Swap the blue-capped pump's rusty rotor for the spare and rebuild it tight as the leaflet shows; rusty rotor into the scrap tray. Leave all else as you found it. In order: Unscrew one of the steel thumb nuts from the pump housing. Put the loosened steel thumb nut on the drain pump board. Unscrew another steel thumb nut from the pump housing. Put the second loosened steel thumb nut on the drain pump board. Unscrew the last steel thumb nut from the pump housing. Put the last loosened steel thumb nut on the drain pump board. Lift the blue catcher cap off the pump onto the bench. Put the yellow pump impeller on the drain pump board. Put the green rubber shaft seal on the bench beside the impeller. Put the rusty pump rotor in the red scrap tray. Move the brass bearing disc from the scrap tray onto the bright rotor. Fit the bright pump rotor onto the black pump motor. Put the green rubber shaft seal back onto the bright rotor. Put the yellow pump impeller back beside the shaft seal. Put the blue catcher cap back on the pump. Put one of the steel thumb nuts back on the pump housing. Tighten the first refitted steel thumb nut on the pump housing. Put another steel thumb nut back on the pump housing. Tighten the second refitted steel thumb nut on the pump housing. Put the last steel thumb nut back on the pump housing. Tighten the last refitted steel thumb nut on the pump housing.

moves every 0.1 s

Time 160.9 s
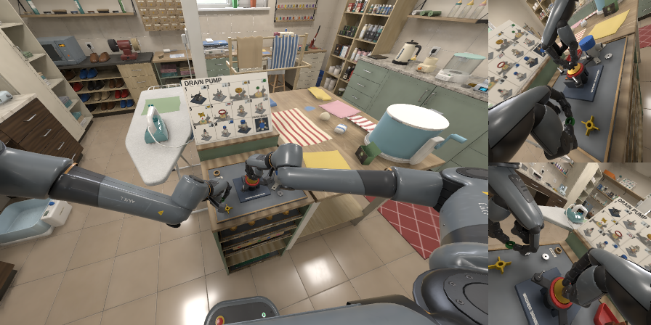C546 R514630355493599507429490570000t517538623i524553625m506551625r487541560e610565290 L482638333500600500461500408004t517467607i525440608m506454563r486457556e402538287 E494546

R501499499
R502499498t500503499i500499499m500500499r500500501
R502499497t500499500i500504500m500505500r500499504
R502499497m500505500r500500506
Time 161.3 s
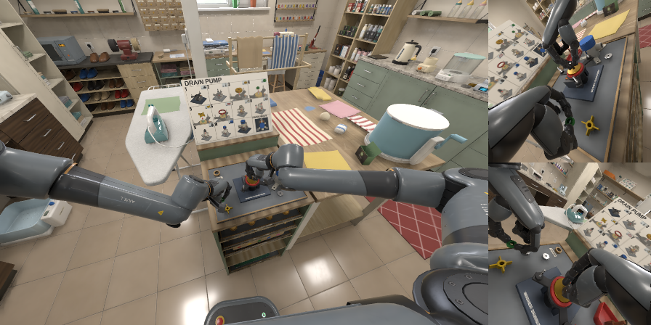C546 R514630354493599508429490570001t517538623i524556625m506554625r487541562e611565290 L482638333500600500461500408004t517467607i525440608m506454563r486457556e402538286 E494546

R503499497t500492501i501508500m500510500r500499505
R502498497i501508500m500510500r500500503
R500491499t500495500m500509499
R499484502t500499500i500502500m500503500r500500501
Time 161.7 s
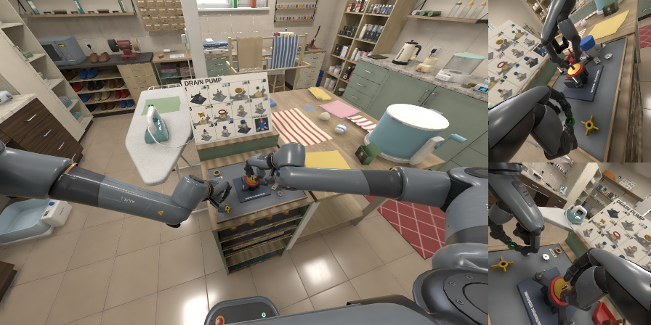C546 R515627354493599508429490570017t517531624i525564625m506565624r487541566e612564289 L482638333500600500461500408004t517467607i525440608m506454563r486457556e401538287 E494546

R501479505500501500500t500495500i500504500m500504500
R507479507499502500500t500489500i501509500m500508500 L500499500
R522488511498505499500t500484500i501514500m500513500 L504496503501499500500
R537499514497507498500t500482500i502517500m500517500e510483490 L509491507501497500500
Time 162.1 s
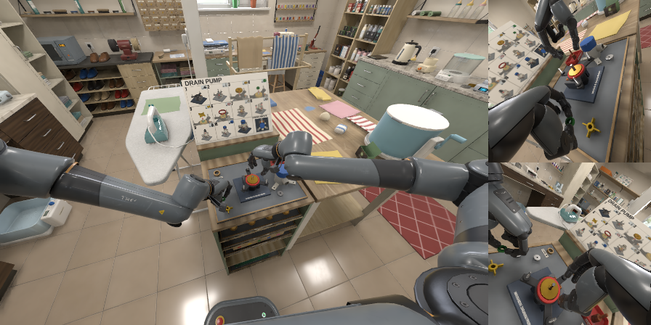C546 R521621358494600506433492574038t517520624i526575625m506575625r487540567e614558288 L484636334500600501462500407004t517467607i525440608m506454563r486457556e402538287 E494546

R545505517497508497500t500481500i502518500m500518500e510484489 L519482515500494500500
R547505518497508497500t500484500i501515500m500516500 L528474523500491500500
R546506517497508498500i501510500m500510500 L535472529500488500500e538483520
R543505516497508498500 L540474533500486500500e546485522
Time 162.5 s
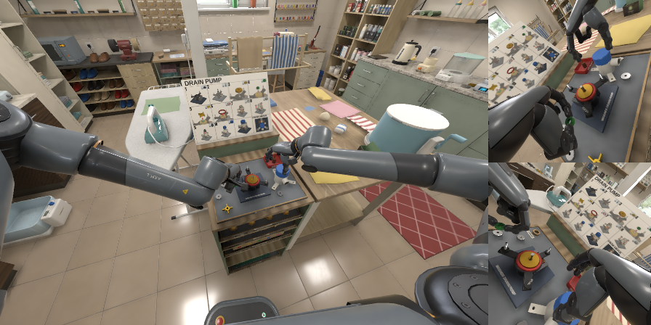C546 R541623365498600502442497582074t517502624i528592625m506593625r487540567e618552283 L496626344500600500477500403004t517467607i525440608m506454563r486457556e413532293 E494546

R531503512498506498500 L542481534500486500500
R517501507499504499500 L539489532500487500500
R507501503499502499500 L528495523501490500500
L515498512501494500500
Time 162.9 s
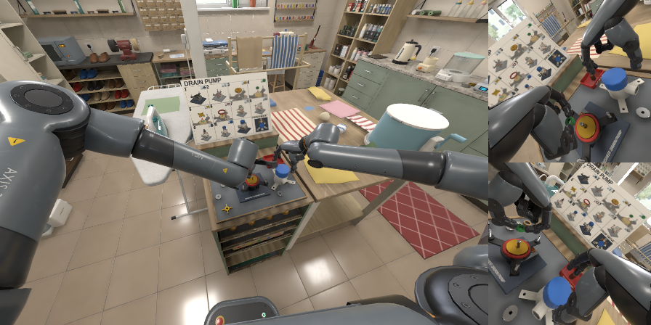C546 R548624367500600500447500585076t517501624i528593625m506593625r487540567e618551281 L510622355500600500494500400004t517467607i525440608m506454563r486457556e431532301 E494546

R499499499 L506499505
hold
hold
hold
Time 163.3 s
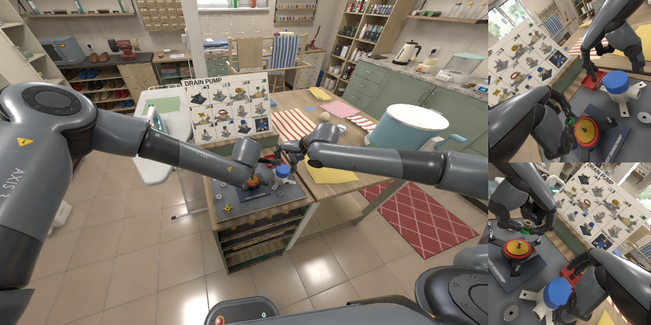C546 R548624367500600500446500584076t517501624i528593625m506593625r487540567e619551282 L512622357500600500495500400004t517467607i525440608m506454563r486457556e433533302 E494546

hold
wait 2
R499500500
hold
hold
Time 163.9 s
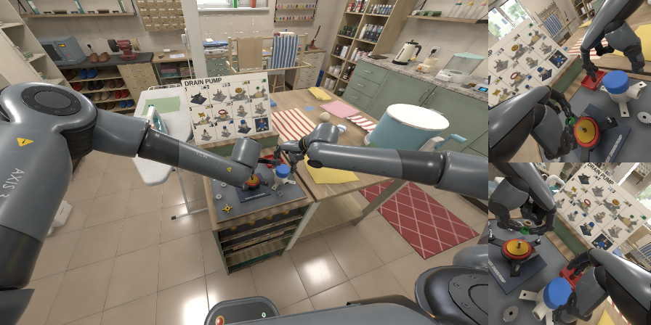C546 R548624367500600500446500584076t517501624i528593625m506593625r487540567e618551282 L512622357500600500495500400004t517467607i525440608m506454563r486457556e433533301 E494546

hold
R500500500 L500505499
L501511498e505505502
L501514497500499500500e505505502
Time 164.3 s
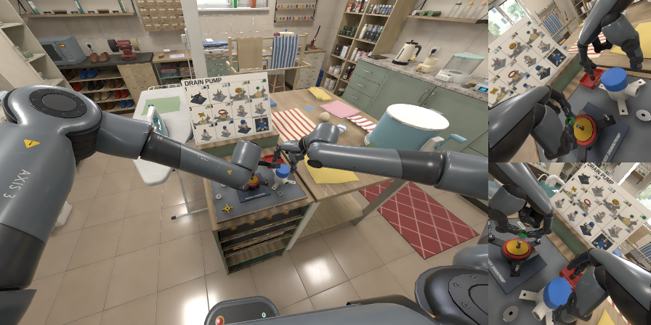C546 R548624367500600500446500584076t517501624i528593625m506593625r487540567e619551282 L512625356500600500495500400004t517467607i525440608m506454563r486457556e434534302 E494546

L501512497
L501508498
Lt502495499
hold
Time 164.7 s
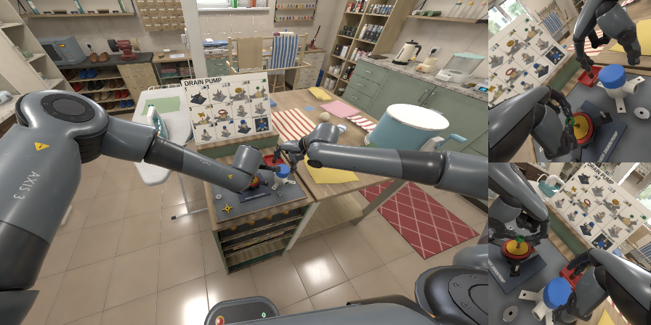C546 R548624367500600500446500584076t517501624i528593625m506593625r487540567e618551282 L512628355500600500496500400004t517467607i525440608m506454563r486457556e435536302 E494546

hold
L500501499
L501503499
L501504499
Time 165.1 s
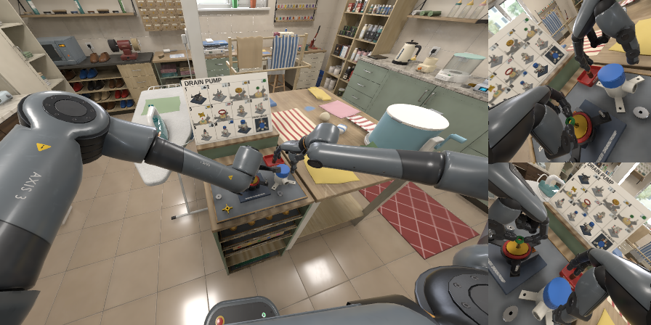C546 R548624367500600500446500584076t517501624i528593625m506593625r487540567e618551282 L512629355500600500496500400004t517467608i525439608m506454563r486457556e435537302 E494546

L500504500
L499504500
L500504500
hold
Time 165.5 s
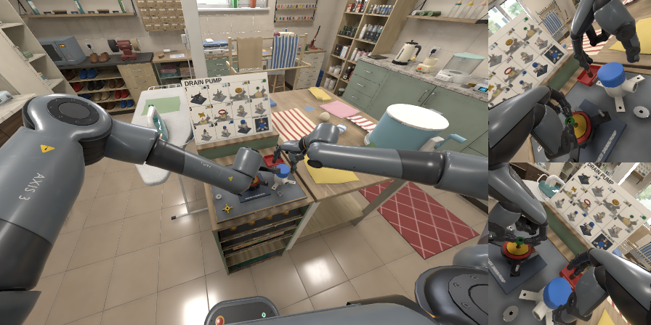C546 R548624368500600500446500584076t517501624i528593625m506593625r487540567e619551282 L512630356500600500496500400004t517467607i525439608m506454563r486457556e435538303 E494546

hold
hold
hold
hold
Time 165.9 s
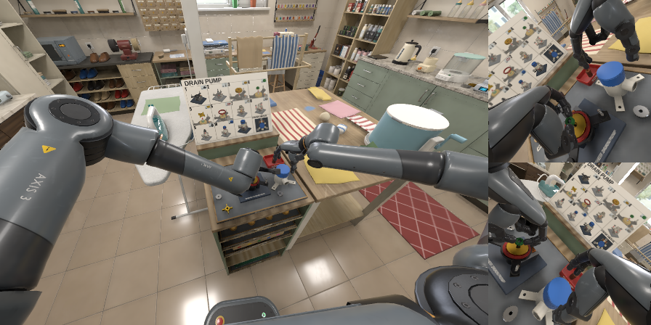C546 R548624367500600500446500584076t517501624i528593625m506593625r487540567e618551282 L512630355500600500496500400004t517467608i525439608m506454563r486457556e435538303 E494546

hold
L500499499
hold
hold
L500501500
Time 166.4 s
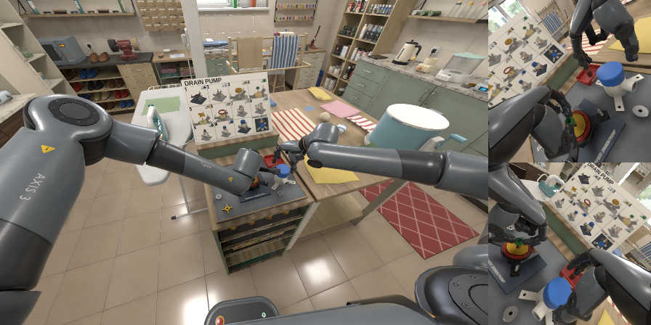C546 R548624367500600500446500584076t517501624i528593625m506593625r487540567e618551282 L512630355500600500496500400004t517467608i525439608m506454563r486457556e435538303 E494546

L500504500
L500508499
L500511499
L500510499
